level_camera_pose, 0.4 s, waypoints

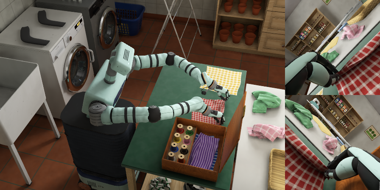R 394 1504 1294, 33 94 -10, 89 -34 -29, 0, tips 14 30 105, 19 40 105, 6 41 106. L 455 1501 1486, 33 94 -11, -89 35 28, 0, tips 13 -34 103, 17 -45 105, 4 -43 104. Base. Camera 1550, -4 69 72, 100 5 0
R599876574533594490589466471000t500500500i500500500m500500500 L614875622533594489411535528000t500500500i500500500m500500500 B500500500

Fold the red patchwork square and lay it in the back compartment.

R596873574530595492590469470000t501524490i497486493m499492496 L611873623529595490409531529000t502485494i500510496m500503498
